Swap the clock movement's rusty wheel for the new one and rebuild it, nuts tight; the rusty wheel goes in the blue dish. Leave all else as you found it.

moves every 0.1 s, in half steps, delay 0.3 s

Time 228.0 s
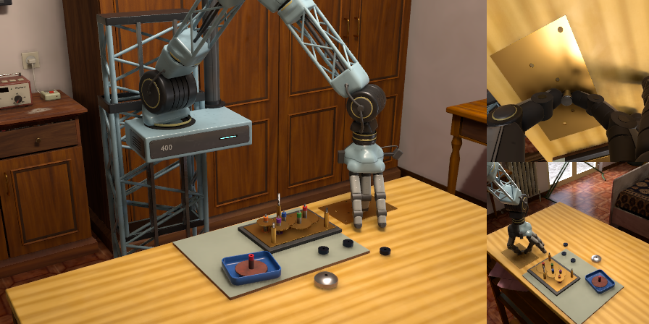C521 R576673619500600503508503400010t500481674i530606671m500514676r470606671e501523651

Ri500497501r500498501
hold
hold
R500496500502500500500i500496502r500498501
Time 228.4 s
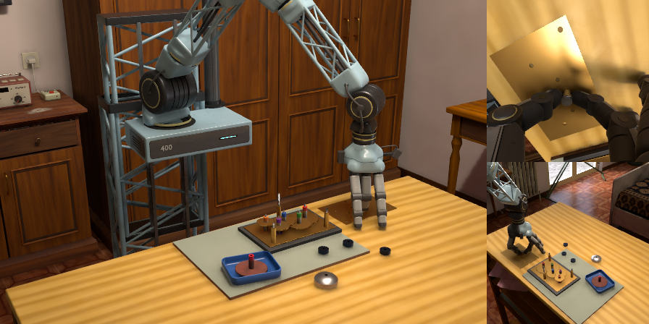C521 R576673619500600502510502400010t500481674i530603673m500514676r470600674e501523651

R500492500504500501500i500495502
R498488498504500501500
R498486498
R500484498502500500500
R502484500504500501500
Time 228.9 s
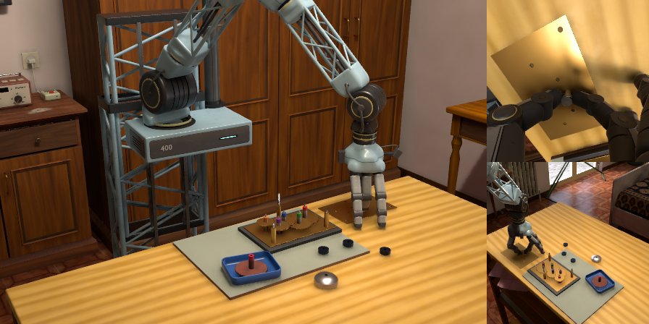C521 R576672619499600503510503401010t500481674i530598675m500514676r470598675e501523651

R500486500
hold
hold
hold
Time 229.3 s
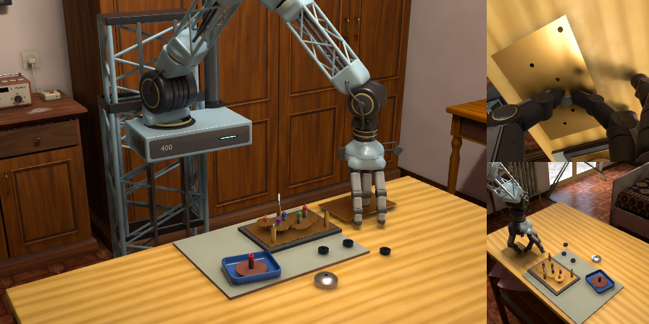C521 R576669619499600506509506401010t500481674i530595676m500514676r470597676e499523650

R500500500
R500486500
R500464500
R496436497
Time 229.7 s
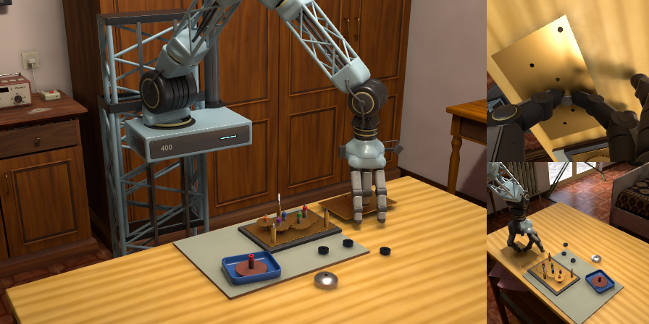C521 R576669619499600506510506401010t500481674i530595676m500514676r470597676e499523650

R491420494
R481418482
R464424471
R448442459500502500500
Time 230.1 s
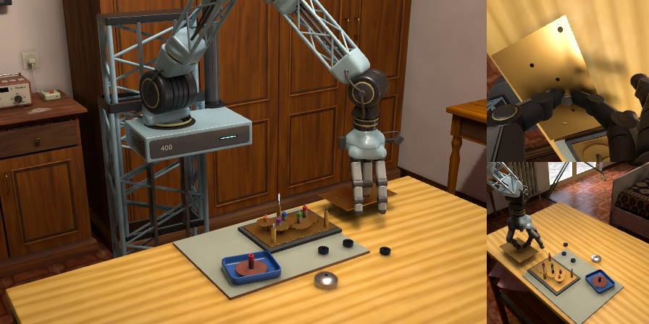C521 R576660618499600506510506401010t500481674i530595676m500514676r470597676e496520652

R436462450e450478497
R428482447
R427492443
R426498445
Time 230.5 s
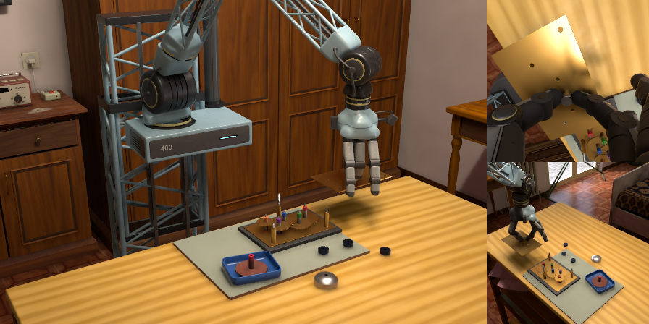C521 R568647612500600505509505401010t500481674i530595676m500514676r470597676e487513656

R429498443500502502500
R427498443
R427498443
R426500445498502500500
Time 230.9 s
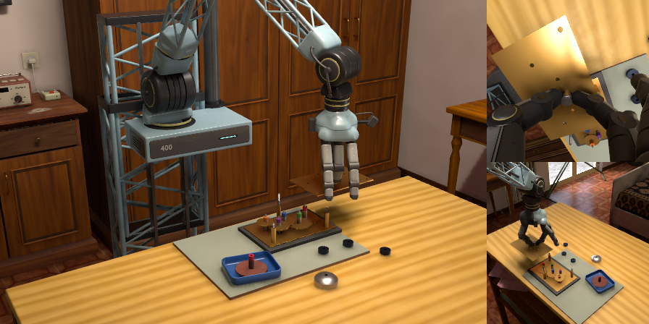C521 R554646601499600506509506401010t500481674i530595676m500514676r470597676e479511654

R426502445
R432504450
R443510456
R460510471500500502500
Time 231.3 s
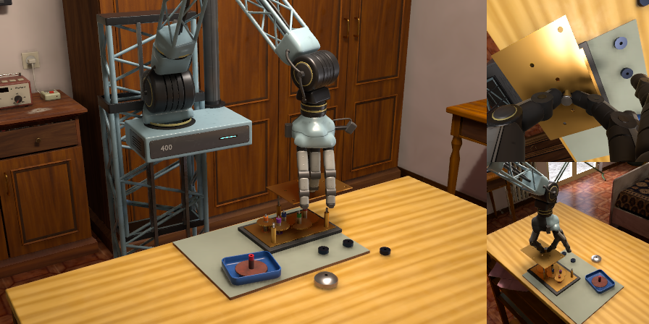C521 R539646590499600505507505400010t500481674i530595676m500514676r470597676e473510652

R482506487
hold
hold
hold
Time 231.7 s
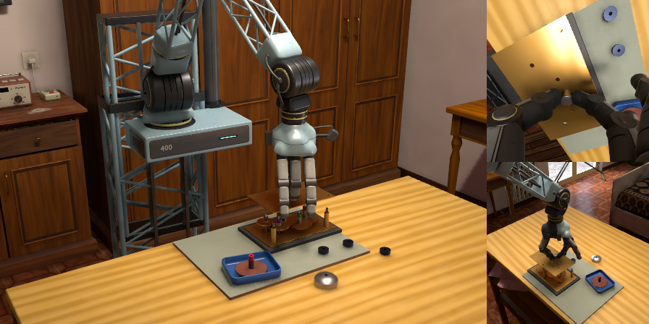C521 R529647582499600505507505400010t500481674i530595676m500514676r470597676e469510649

R500506500
R500514502
R500520502500500498500
R500520500
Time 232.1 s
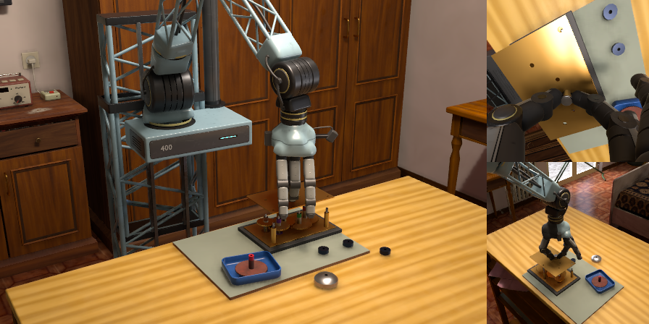C521 R529648582499600504507504400010t500481674i530595676m500514676r470597676e469510649

R500518500
R500516500
R500510500
hold
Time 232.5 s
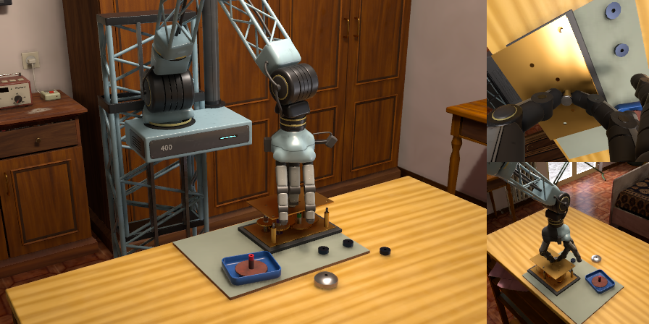C521 R529652582500600504507504400010t500481674i530595676m500514676r470597676e470512647

hold
hold
R500504500
R500512500500500502500
R500516502
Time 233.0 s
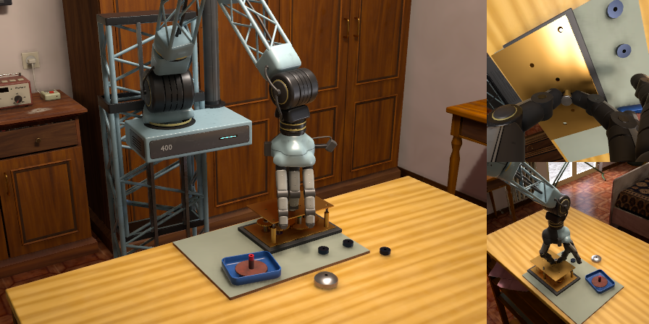C521 R529654582500600504507504400010t500481674i530595676m500514676r470597676e470512646

R500514502
R498510500
R498510500
R500508500
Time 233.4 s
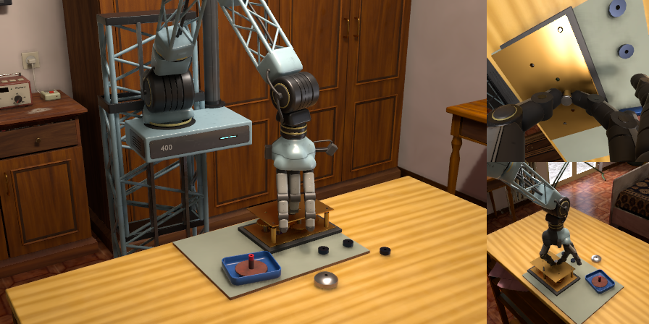C521 R529656582499600504507504400010t500481674i530595676m500514676r470597676e471513645

hold
hold
Rt500512496m500481492
R500502500500498500500t500501500m500499500
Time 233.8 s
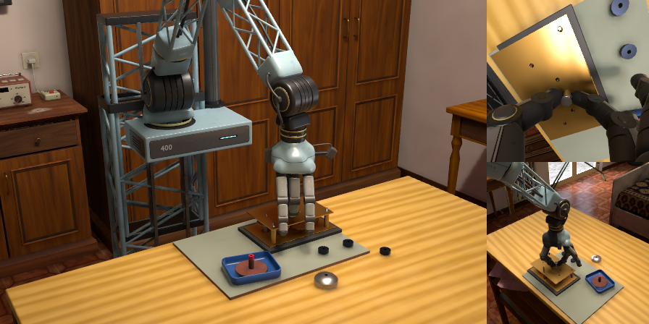C521 R529658582499600504507504400010t500481674i530595676m500514676r470597676e472514644

R500502500500496500500t500499500m500501500
hold
R498502500500496500500t500500499
Rt500499499m500501500
R500502500500496500500t500495500i500502499m500505501r500502499
R502498500t500492501i500515492m500511502r500514492
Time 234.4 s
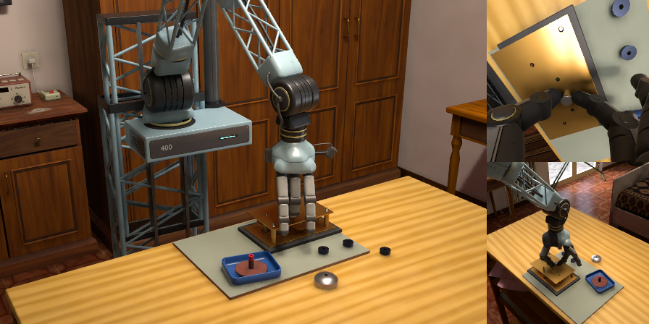C521 R529658582499600504509504400014t500478675i530595676m500516676r470597676e472514644

R502480500t500492501i500517491m500513502r500520487
R504462499500494500500t500496501i500516490m500514502r500520487
R530456489500464500500t500499501i500515489m500506501r500514490e489498496
R559462478500428500500i500513490m500500501r500509493e499516473
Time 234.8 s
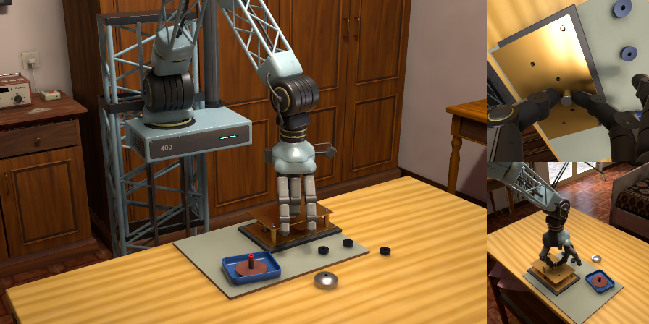C521 R529658582499600504511504401024t500473675i530603672m500521677r470605672e471513645

R581480467498402498500m500497500
R589490467498392498500i500505496r500502498
R589496467498390498500
R590500463498390498500r500501498
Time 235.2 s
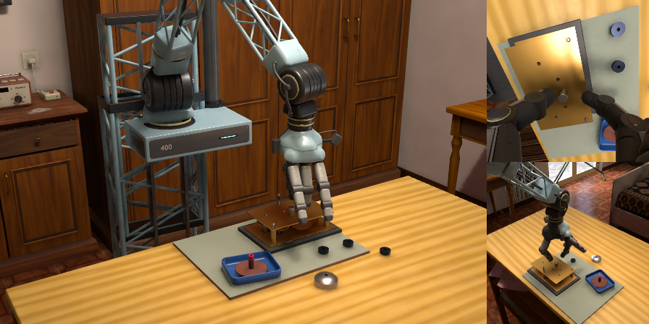C521 R536650579497600503542504409035t500471676i530621660m500529678r470622659e471515641

R587502464499392496500r500503497
R587500466499392496500r500505496
R585504468499396496500r500503497
R583510468499398496500r500503497
